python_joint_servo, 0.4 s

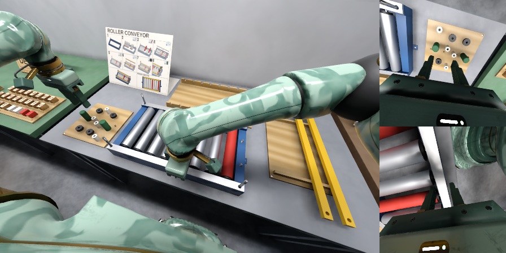R joints 111 -7 -105 109 119 -85 49, 311 84 65, 0 -1 -100, -100 1 0, 33. L joints 98 91 -78 105 134 -121 55, 399 516 157, 0 0 -100, 1 100 0, 43. Torso joints 250. Base. Head 17 52. Camera 176 23 470, 59 18 -78, 30 -95 0
right.servo_j([1.938, -0.119, -1.839, 1.902, 2.077, -1.490, 0.853])
right.gripper.move(0.033)
left.servo_j([1.715, 1.589, -1.370, 1.826, 2.333, -2.117, 0.957])
left.gripper.move(0.043)
torso.move(0.250)
base.move(0.000, 0.000, 0.000)
head.move(0.302, 0.902)

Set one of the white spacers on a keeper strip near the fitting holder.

right.servo_j([2.038, -0.049, -1.769, 1.956, 2.200, -1.531, 0.895])
left.servo_j([1.658, 1.685, -1.442, 1.973, 2.209, -1.926, 0.736])
left.gripper.move(0.033)
head.move(0.300, 0.902)
